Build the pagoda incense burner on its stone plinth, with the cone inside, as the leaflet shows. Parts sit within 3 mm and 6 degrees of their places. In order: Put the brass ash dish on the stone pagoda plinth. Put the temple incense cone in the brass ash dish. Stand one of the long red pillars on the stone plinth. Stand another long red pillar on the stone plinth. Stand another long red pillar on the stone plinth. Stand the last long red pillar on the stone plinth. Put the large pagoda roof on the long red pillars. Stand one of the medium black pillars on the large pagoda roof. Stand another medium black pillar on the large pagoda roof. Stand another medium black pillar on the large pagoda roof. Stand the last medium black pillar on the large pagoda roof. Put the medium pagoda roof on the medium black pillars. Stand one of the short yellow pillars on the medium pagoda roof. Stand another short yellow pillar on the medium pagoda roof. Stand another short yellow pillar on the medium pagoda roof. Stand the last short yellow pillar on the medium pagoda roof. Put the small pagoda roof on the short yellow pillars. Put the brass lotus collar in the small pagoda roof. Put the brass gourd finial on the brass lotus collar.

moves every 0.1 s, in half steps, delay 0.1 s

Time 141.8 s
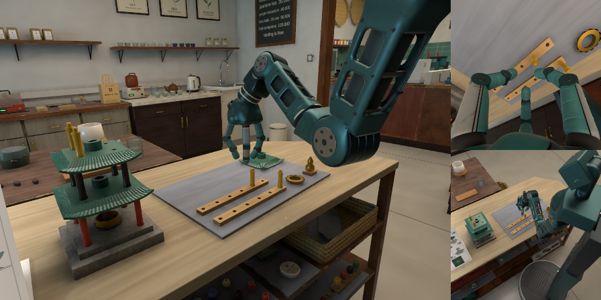C518 R512562426500600499586500449036t500474652i522513652m477513652e551534363

R512524509
R502512503
hold
hold
hold
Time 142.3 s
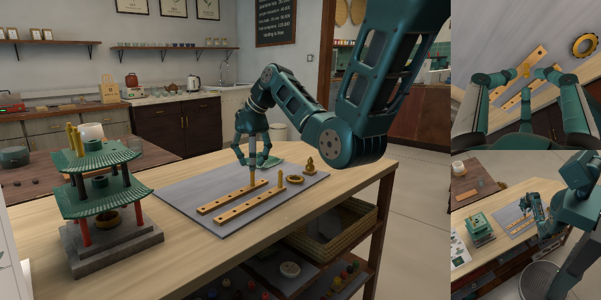C518 R516568429500600500584500445036t500474652i522513652m477513652e553534362

R500514500t500505500i496498500m504498500
R500528500
R502536499i496498500m504498500
R500532500t500505500i496497500m504497500
R500524500i496497500m504497500
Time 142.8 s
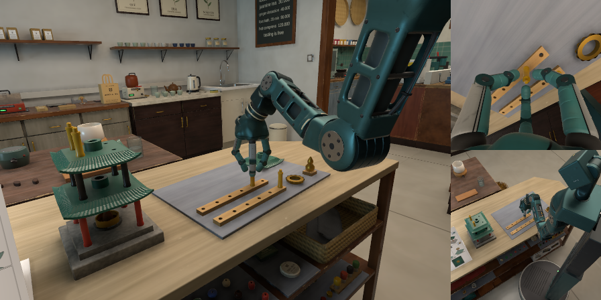C518 R516573429500600500584500445027t500479652i519511652m481511652e553535360

R500516500t500504500i496497500m504497500
Rt500505500i495497500m505497500
Ri495497500m505497500
Rt500505500i495497500m505497500
Rt500505500i495497500m505497500
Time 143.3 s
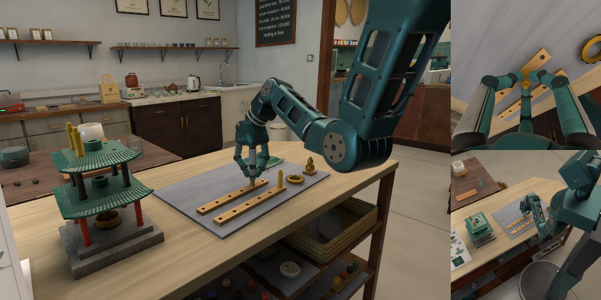C518 R516576429500600500584500445012t500486652i512507653m487507653e554535359

Rt500502499i496498498m504498498
Rt500505496i491495494m509495494
R500498500t500509494i486492491m514492491
R500486500t500510494i486492491m514492491
R496470498t500510495
R483450491500496500500t500509496
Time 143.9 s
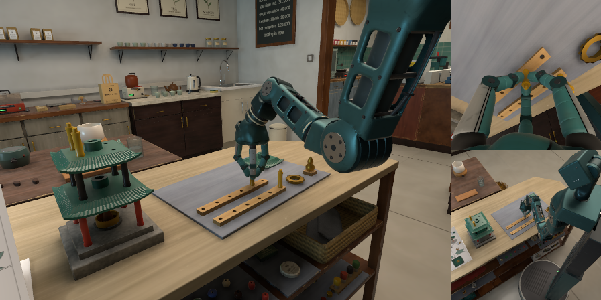C518 R516575429500600500584500445009t500487651i511506652m489506652e554535359

R467436483500490500500
R444428472500482500500
R427428462500476500500
R416430456497474499500
R413432454497474499500
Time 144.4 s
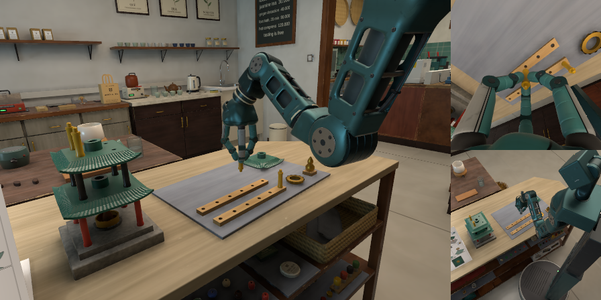C518 R506559424500600501589500455009t500487652i511506652m489506652e548533364

R412436452498474501500
R412438452500472500500
R412442452500474500500
R409444451498474501500
R406444451498476501500
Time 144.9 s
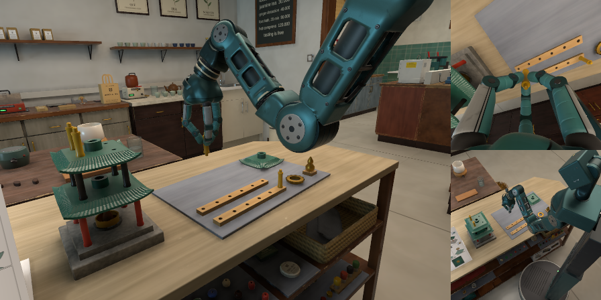C518 R483543412501600501597500477009t500487652i511506652m489506652e534527369

R407446452498476501500
R409448451500476500500
R406450451498478501500
R405450449499478503500
R405452449499480503500
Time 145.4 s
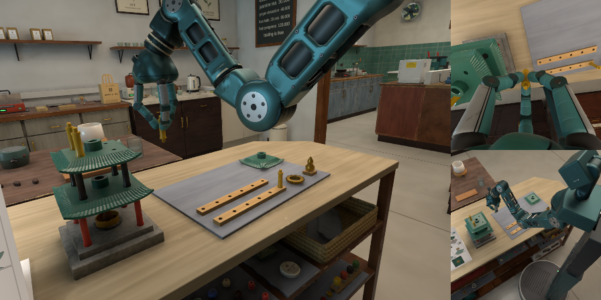C518 R459529400501600500600499498009t500487652i511506652m489506652e516516371

R409458451501482502500
R416466456500484500500
R435480464500486500500
R454492473
R477504488499496503500
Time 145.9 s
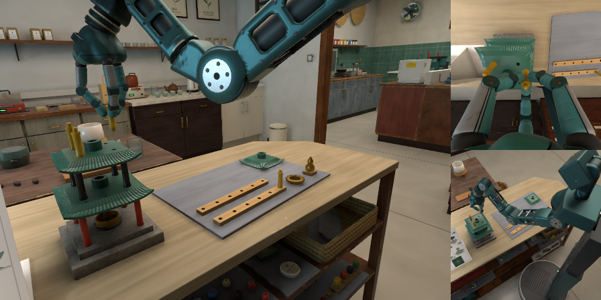C518 R437520388501600500599499514009t500487652i511506652m489506652e500503368

R492508498
R501508502
hold
hold
hold
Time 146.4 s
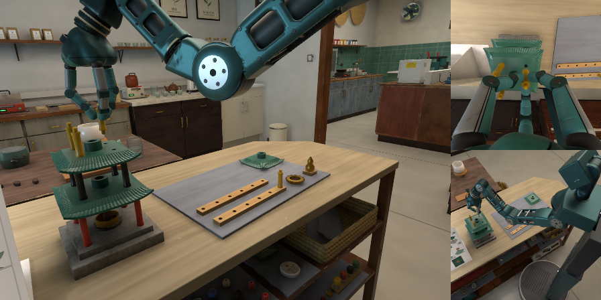C518 R434521387500600500599500516009t500487652i511506652m489506652e499503367

R500508500
R502516499
R502522499
R502522499
R500520500
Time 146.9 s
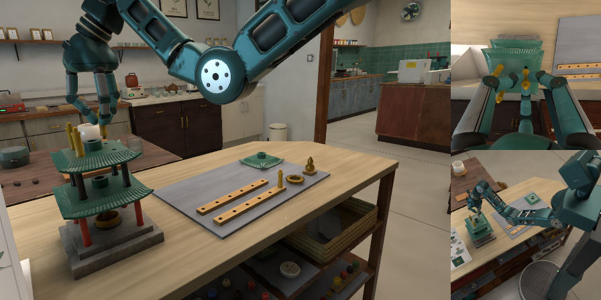C518 R434524387500600500599500516009t500487652i511506652m489506652e500504367

R500518500
R500516500
R500516500
R500510500
hold
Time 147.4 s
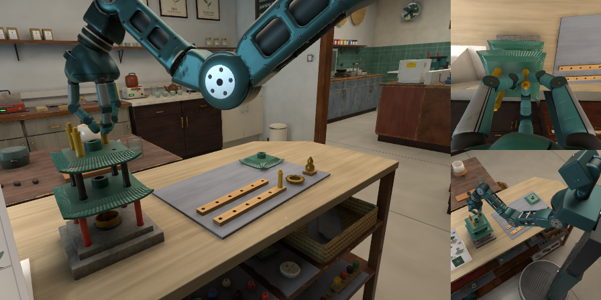C518 R434529387500600500599500516009t500487652i511506652m489506652e502507366

hold
Rt500505498i493496497m506496497
R500500500t500501500i499500500m501500500
Rt500499500i501500500m499500500
Rt500498500i501501500m499501500
Rt500498499i502501499m498501499
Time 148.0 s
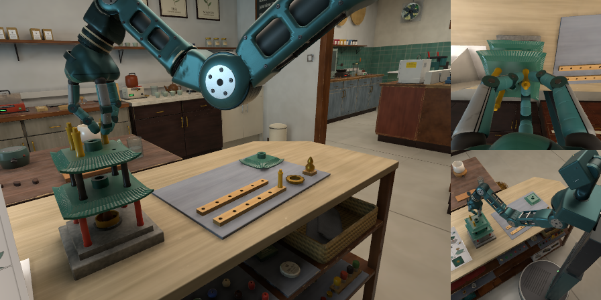C518 R434528387500600500599500516012t500486652i512507653m487507653e502507366

Rt500497499i502501499m498501499
Rt500491500i508505500m493504500
Rt500490501i510506501m491505501
hold
hold
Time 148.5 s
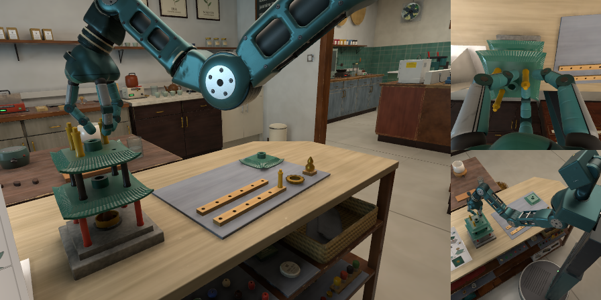C518 R434529387500600500599500516030t500476652i520512653m480511653e502507366

R500482500m498501500
R500464500
R503448501
R508444502
R528458512500504500500
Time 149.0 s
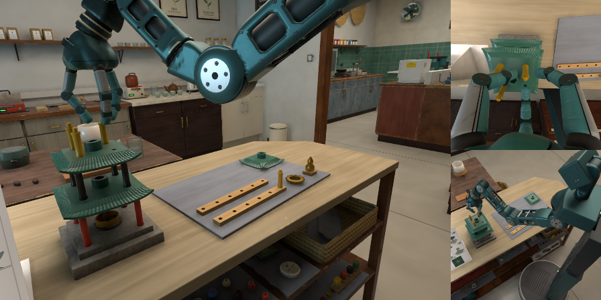C518 R434521387500600500599500516036t500474652i523513653m477513653e500504367

R552480521500508500500
R578508531499514498500
R594522538499516498500
R603534541501518497500
R605538540502520499500
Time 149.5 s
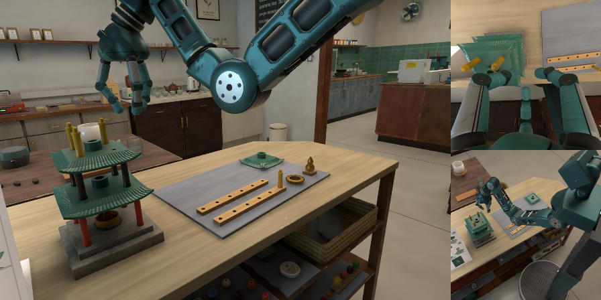C518 R451520393499600500600501506036t500474652i523513653m477513653e506509371

R602544540500522500500
R602546540499522498500
R600548541499522498500
R599550539499524498500
R599550539501526497500
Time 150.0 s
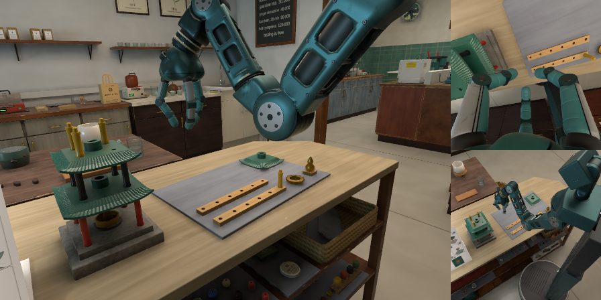C518 R478531403499600500599501487036t500474652i523513653m477513653e525522371

R599550539501528497500
R599552539502528499500
R598554537500528500500
R598556537499530498500
R597556538501532497500
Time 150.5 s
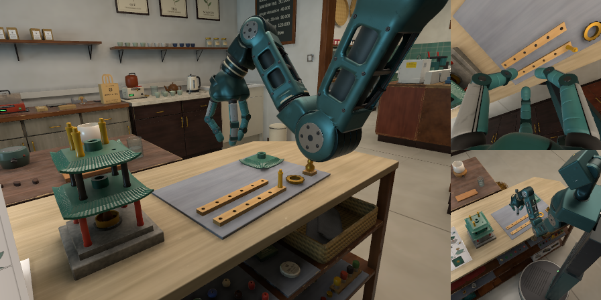C518 R504545412499600500593501463036t500474652i523513653m477513653e544531366

R597556538502532499500
R594558538502530499500
R590558535502530499500
R583558530502528499500
R563550524502522499500
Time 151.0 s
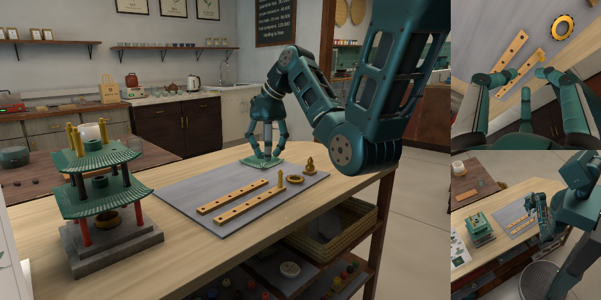C518 R528559422499600500579500439036t500474652i523513653m477513653e556536357

R542542517499514498500
R519528509499508498500
R506518503
R500508500502500499500
hold
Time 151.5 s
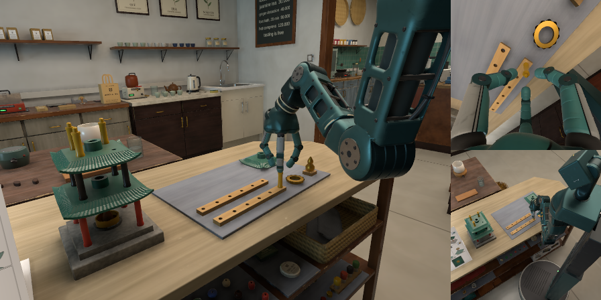C518 R536568424500600499573500431036t500474652i523513653m477513653e559536353

hold
R500512500t500503500i496498500m503498500
R501526502t500505500i494497500m505497500
R500534500t500505500
R500534500t500505500i494497499m505497500
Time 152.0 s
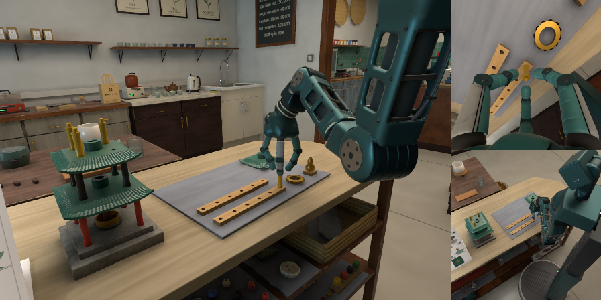C518 R536571425500600500573500432028t500478652i519511653m480511653e559537352

R500526500t500505500i494497499m505497500
R500516500t500505500i495497500m505497500
Rt500505500i496497500m505497500
Rt500505500i496497500m505497500
Rt500505500i495497500m505497500
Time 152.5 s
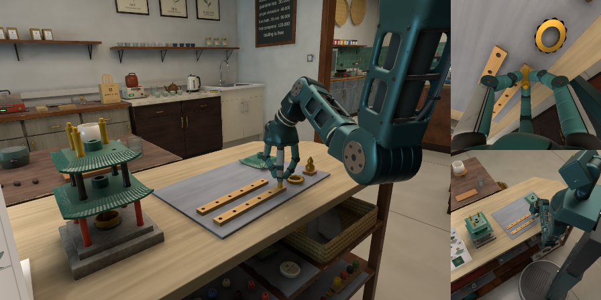C518 R536576424500600500573500432013t500485653i513507653m487508653e560537350

Rt500502499i497498498m503498498
Rt500505497i492495495m509495495
Rt500509494i487493491m513492491
Rt500511494i486492491m515492491
R500486500t500510495i487492492
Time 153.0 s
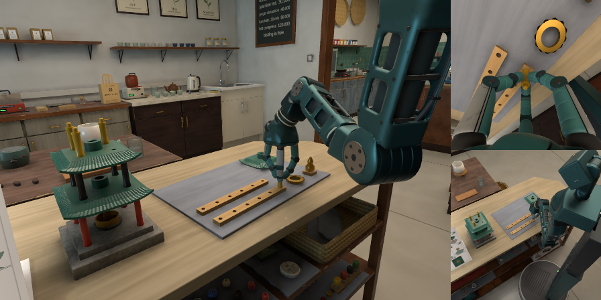C518 R536576424500600500573500432009t500487652i511506652m489506653e560537350

R496470498
R483450491500494500500
R466438481500488500500
R442432469500482500500
R426432460500476500500
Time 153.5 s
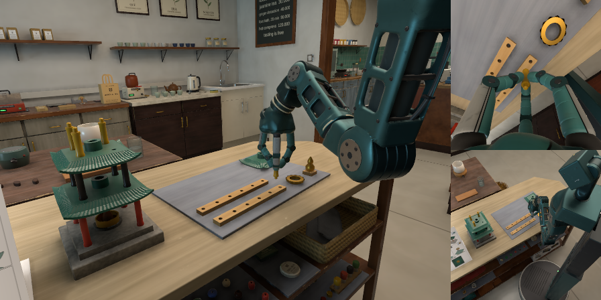C518 R531565422500600500577500436009t500487652i511506652m489506652e559537352

R415436455500472500500
R413440451498472501500
R411442450498472501500
R410444449498470501500
R410446449498470501500
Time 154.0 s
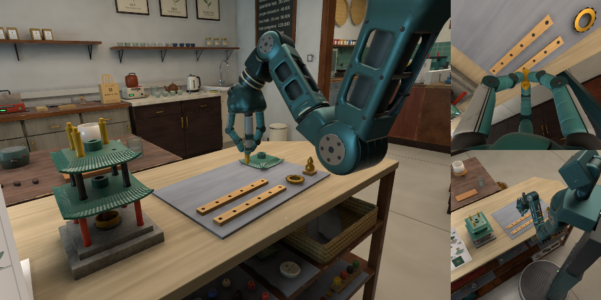C518 R509549410500600501590500456009t500487652i511506652m489506652e551535358

R408448450498472501500
R408448450498474501500
R407450448498474501500
R407452448498474501500
R407454448498476501500
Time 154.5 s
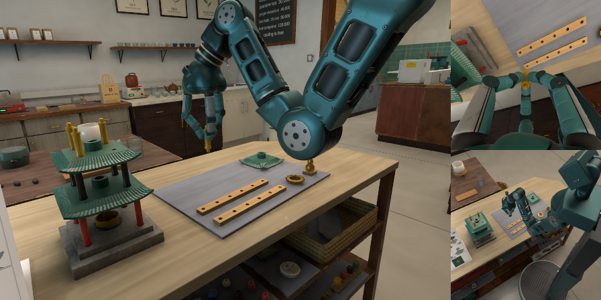C518 R485536398500600500598500479009t500487652i511506652m489506652e535529364

R407454448500478500500
R406454446500478500500
R404456447498480501500
R404460447499482503500
R408464450499484503500
